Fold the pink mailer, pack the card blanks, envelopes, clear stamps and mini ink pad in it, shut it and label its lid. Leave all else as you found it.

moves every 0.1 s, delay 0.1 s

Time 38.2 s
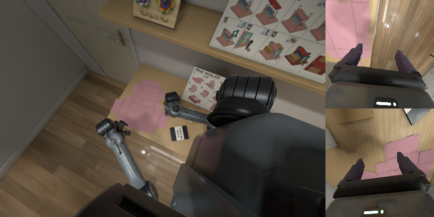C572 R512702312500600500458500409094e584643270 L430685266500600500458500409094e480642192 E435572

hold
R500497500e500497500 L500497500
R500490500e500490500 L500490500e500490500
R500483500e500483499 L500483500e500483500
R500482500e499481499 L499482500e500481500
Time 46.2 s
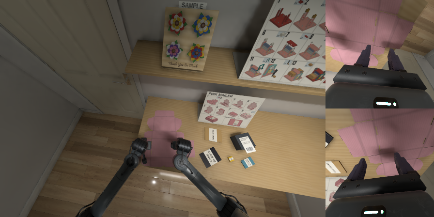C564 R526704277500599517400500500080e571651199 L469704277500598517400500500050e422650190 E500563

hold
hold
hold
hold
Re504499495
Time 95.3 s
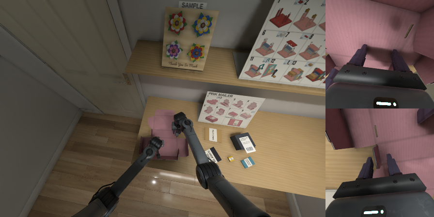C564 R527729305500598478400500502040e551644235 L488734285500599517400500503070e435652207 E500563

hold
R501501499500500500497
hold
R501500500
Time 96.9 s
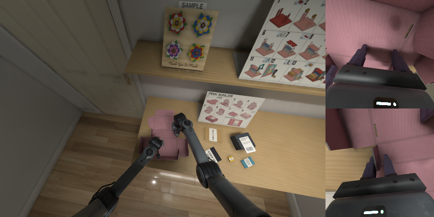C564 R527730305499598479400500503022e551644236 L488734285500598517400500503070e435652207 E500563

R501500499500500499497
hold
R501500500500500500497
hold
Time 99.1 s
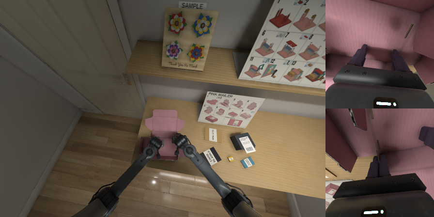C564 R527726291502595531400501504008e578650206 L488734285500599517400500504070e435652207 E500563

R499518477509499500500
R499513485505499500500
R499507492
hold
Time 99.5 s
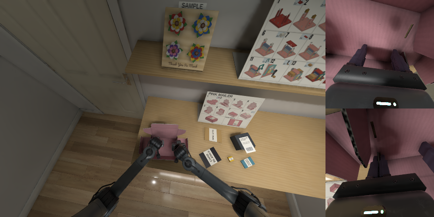C564 R527731285501590543400500504008e588647205 L488734285501599517400500504070e435652207 E500563

hold
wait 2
R500505496
R500508496
R500509497
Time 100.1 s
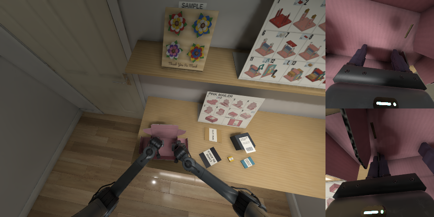C564 R527731285501590543400500503008e588647205 L488734285501599517400500504070e435652207 E500563

R501509499
hold
hold
hold
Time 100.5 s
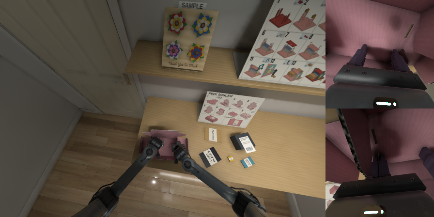C564 R527733284501590543400500503008e588647205 L488734285501598517400500504070e435652208 E500563

Le496500504
Le489499511
Le485497516
Le484496519
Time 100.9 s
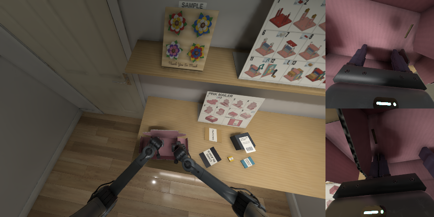C564 R527733284501590543400500503007e588647205 L488734285501598517400500504070e433651209 E500563

Le484495521
Le485494523
Le487493525
Le488491527
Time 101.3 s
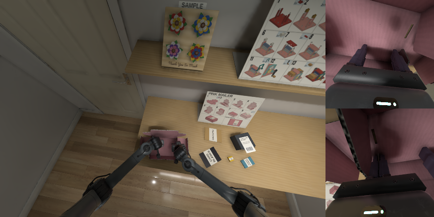C564 R527733284501590543400500503007e588647205 L488734285501598517400500503070e426649217 E500563

Le489490528
L499508497501500500522e490490526
R500503501 L501490494e490495511
R499503500 L502469490e492501492
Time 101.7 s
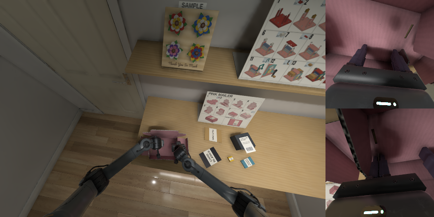C564 R527733284501590543400500503007e588647205 L488734285500598518400500503070e422646228 E500563

L499453493502500499500e492503481
L492450497503500499500e493504477
R500503499 L482457498504500499500
L473465499504501497500
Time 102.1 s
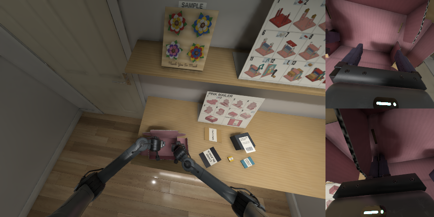C564 R527733284501590543400500503007e587647205 L487717281502598520400501503092e418647221 E500563

L462477499502502494500
L455490499501502492500
L457507499496501494500e476493487
L465522499491501496500e491496501
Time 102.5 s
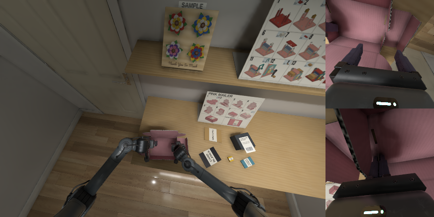C564 R527733284501590543400500503007e587647205 L472706281511597523401510505092e409647208 E500563

L483534500488500500500
L497542499486500504500
L505544500489500505500
L504542500493499505500
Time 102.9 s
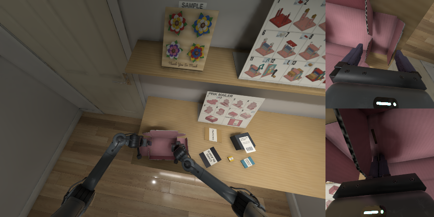C564 R526733284501590543400500503007e587647205 L463720281512599506401511504092e411647213 E500563

L501531499
L502518500
L507508499
L513502499
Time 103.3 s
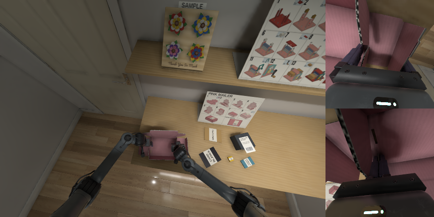C564 R526733284501590543400500503007e587647205 L465734280507600500400507503092e415647219 E500563

L512501499
hold
L506497500
L506494500
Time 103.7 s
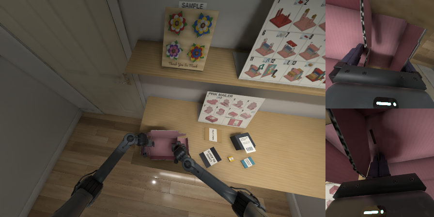C564 R527733284501590543400500503008e588647205 L467735280505600500400505502093e416647219 E500563

R499503499 L505492500
L505492500
L506491500
L507489500
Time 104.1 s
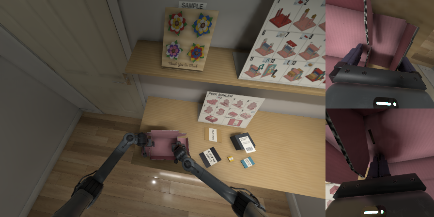C564 R527733284501590543400500504008e587647205 L468732280506600500400506502093e417647218 E500563

L508487500
L510486499
L512486499
L513486499501501498500
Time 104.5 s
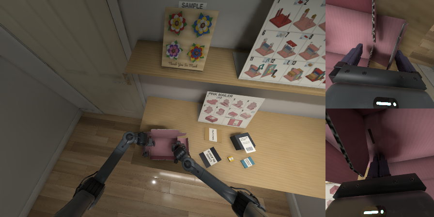C564 R527733284501590543400499504008e587647205 L469727280506600500400506502093e419648217 E500563

L515486499503501492500
L516487499505501485500e483499488
L514488499506501483500
L512488499505502482500
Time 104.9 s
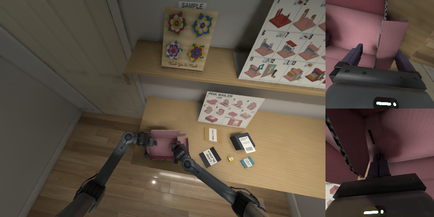C564 R527733284501590543400500504008e587647205 L475721280516599504401516503092e418649214 E500563

L510488500504502482500
L507489500503502483500
L507490500503502483500
L506492500503502483500
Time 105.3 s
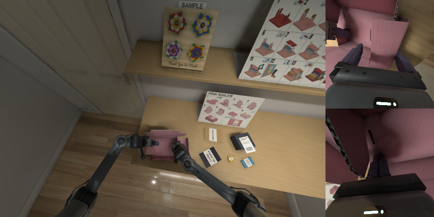C564 R527733284501590543400499504008e587647205 L479716280541591510409540507092e412648208 E500563

L505493500503502483500
L505493499503503484500
L503495499502502490500
hold
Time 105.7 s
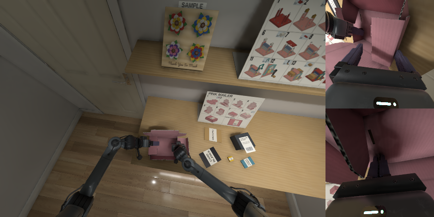C564 R527733284501590543400499504008e587647205 L481712280562577512422561513092e410647204 E500563

hold
hold
L499503500500500500460
L497504500500500499460
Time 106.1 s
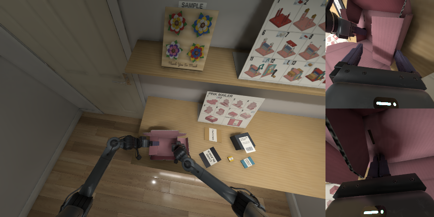C564 R527733284501590543400499504008e587647205 L482712280564576512424563513092e409647204 E500563

L495505500500500499460
L493506500
L493506501
L493506501500500500460
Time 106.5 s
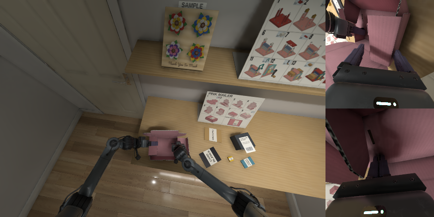C564 R527733284501590543400499504008e587647205 L480714280565575512424564513078e409647204 E500563

L493506501500500500472
L494505501
L497503501
hold
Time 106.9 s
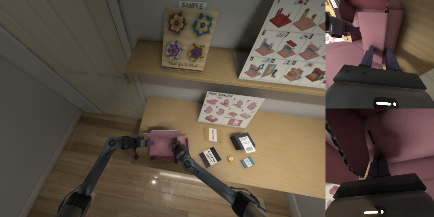C564 R527733284501590543400499504008e587647205 L477716281565575512424564513036e408647205 E500563

hold
R500500499499499499509 L500502499504498506500
R500495499 L501503499508495512500
R501485501500497500500 L503504498509494513500
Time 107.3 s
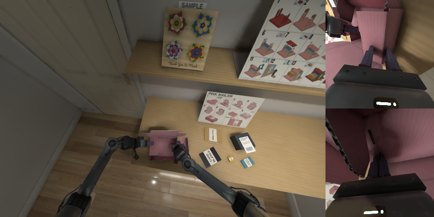C564 R527733284501591542400500503007e587647205 L476717281562577515422561514036e408647203 E500563

R501476503500495499500 L503506498509494514500
R502472499495489497500 L502507498509494514500
R502469494489483495500 L502508497508495514500
R503467489486479493500 L502509496504497510500
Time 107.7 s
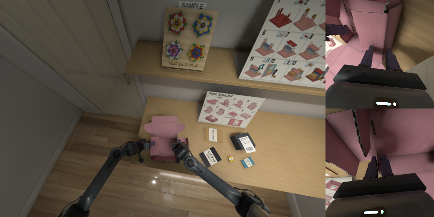C564 R527724284499592539400502494016e591646204 L477716282545583531411543514037e409647193 E500563

R504468488486478492500
R504480491490486495500
R503494496496495498500 L502511497
hold
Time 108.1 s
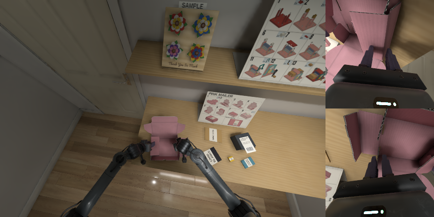C564 R528711280499598522406507466016e582649196 L477715281539585536408536513036e409646190 E500563

hold
hold
R502501498498487498540
R502502497496473497540
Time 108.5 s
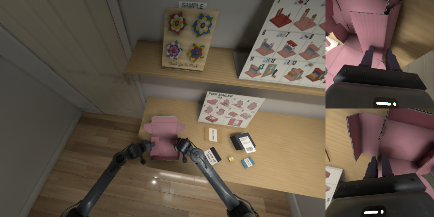C564 R528711279500598521407507465016e581649196 L477716281539585536408536513036e409646190 E500563

R501502496495469497540
R501502495495469496540
R502503495495469496540
R502503496495469496540
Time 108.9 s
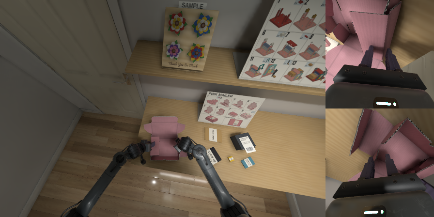C564 R528712278497599514431508428041e573651195 L477716281539585536408536513036e409646190 E500563

R502502496495469496539
R502502496495469497500
R502502496495469497500
R502503496495471496500
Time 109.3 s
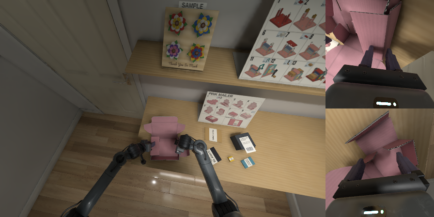C564 R528713277497600505473504404094e565652198 L478716281539585536408536513036e409646190 E500563

R502508498497483497500
R502512499499495499500
R503509502
R501505505
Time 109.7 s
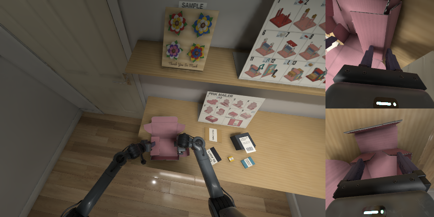C564 R529716276500600500501500400094e564652202 L478716281539585536408536513036e409646190 E500563

R499505506
hold
hold
R500506502501501500460
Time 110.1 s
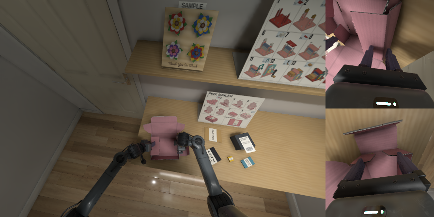C564 R529717277500600499501499400094e562652204 L478716282539585536408536513036e409646190 E500563

R500507502501501500460
R500508501502501501460 L500509496499500502500
R500510501
R500512501
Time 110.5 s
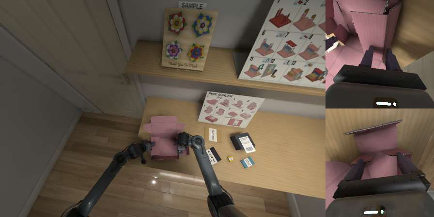C564 R529717277500600499501499400093e562652204 L478716282539585536408537513036e409646190 E500563

R503514497500500499469
R502514491
R501516488e506499506
R501518488
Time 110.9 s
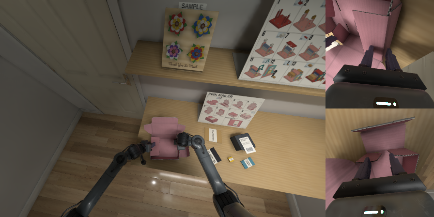C564 R529717280500600504500504400054e569651206 L478717281539585536408536513036e409647190 E500563

R502519488
hold
hold
R502519488
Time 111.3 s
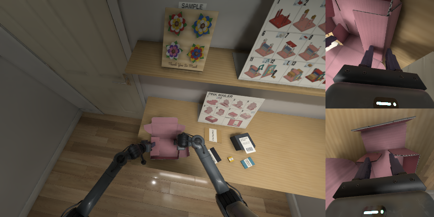C564 R529718280500600506500506400053e572651207 L478717281538585536408536513036e409647190 E500563

hold
hold
R501512488
R501504488
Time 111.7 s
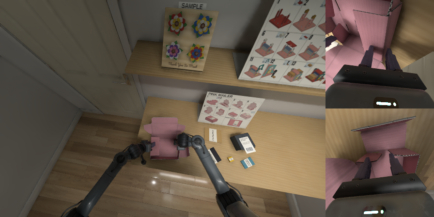C564 R528718280499600506500506400053e572651207 L478717281538585536408536513036e409647190 E500563

R501493488
R501485491495501500500
R500487496
hold
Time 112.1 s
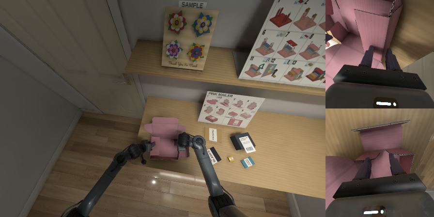C564 R529714277500600502501502400052e560652202 L478716281538585536408536513036e409646190 E500563

hold
hold
hold
hold
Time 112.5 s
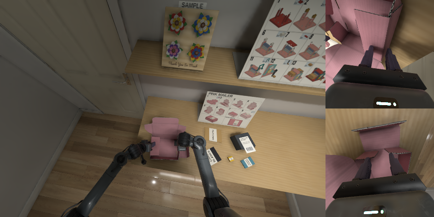C564 R529713277500600500500500400052e557652202 L478717281538585536408536513036e409647190 E500563

R501503498500502500540
R501506495500503500540
R500505496500502500540
R500503498500501500540
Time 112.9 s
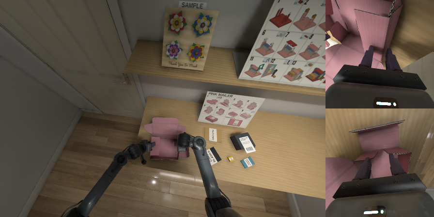C564 R529714275500600500497500400053e559652201 L478717281538585536408536513036e409647190 E500563

R500507500500500500534
R500512499500500500500
R501509499
R501504497
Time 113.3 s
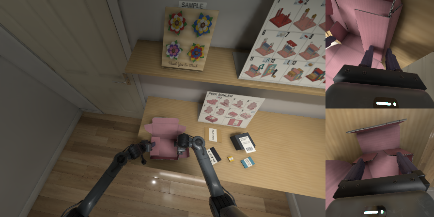C564 R529717276500600500497500400092e564652203 L478717281538585536408536513036e409647190 E500563

hold
R499504497
hold
hold
R500504497
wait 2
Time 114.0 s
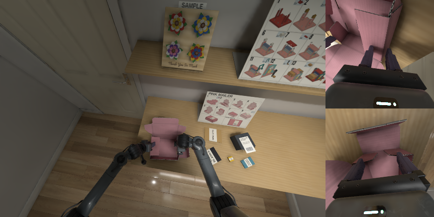C564 R529717276500600501497501400093e564652203 L478717281538585536408536513036e409647190 E500563

R500505497500500500460
R500506497
R500508497
R500510497
R501512495499500500500
